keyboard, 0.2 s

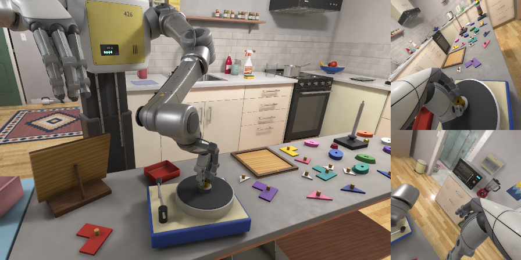R -215 80 397, 0 100 0, 66 0 -76, 104, tips 9 -10 133, 25 112 135, 7 113 135, -11 113 131. L 42 376 564, 0 100 1, -54 0 -84, 20, tips 15 -31 134, 25 -68 135, 6 -67 137, -11 -60 132. Camera 504, 1 37 93, 100 -3 0

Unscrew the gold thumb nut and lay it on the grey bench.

L> f2 e2 index 0 -1 0 ring 0 -2 0
